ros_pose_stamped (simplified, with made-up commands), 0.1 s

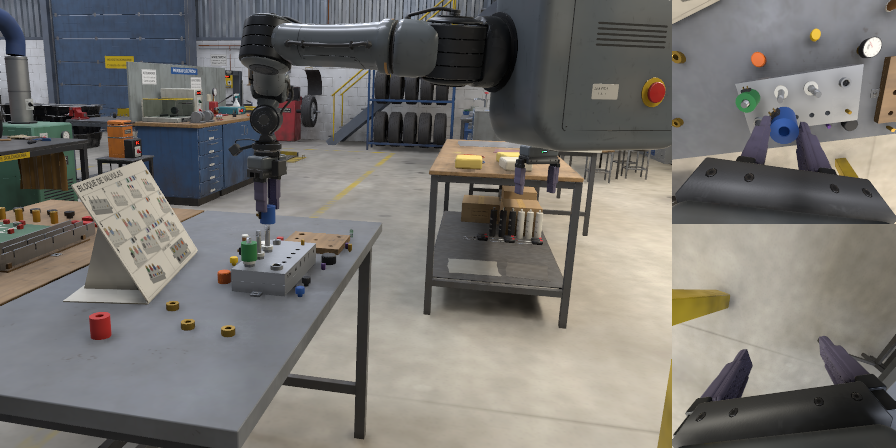R 518 -289 205, 0 0 -100, 0 100 0, 94. L 517 470 191, -1 0 -100, 66 -75 0, 37. Base. Camera -891 730 485, 93 -29 -23, -29 -96 2
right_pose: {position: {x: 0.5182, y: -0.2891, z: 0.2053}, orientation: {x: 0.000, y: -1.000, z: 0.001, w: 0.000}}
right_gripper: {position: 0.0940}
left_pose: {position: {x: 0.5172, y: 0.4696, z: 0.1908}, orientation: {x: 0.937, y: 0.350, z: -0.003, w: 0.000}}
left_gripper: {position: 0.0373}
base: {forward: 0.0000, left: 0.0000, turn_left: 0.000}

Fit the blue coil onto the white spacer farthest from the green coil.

right_pose: {position: {x: 0.5181, y: -0.2893, z: 0.2053}, orientation: {x: 0.000, y: -1.000, z: 0.000, w: 0.000}}
left_pose: {position: {x: 0.5617, y: 0.4633, z: 0.1996}, orientation: {x: 0.986, y: 0.167, z: 0.000, w: 0.000}}
left_gripper: {position: 0.0325}
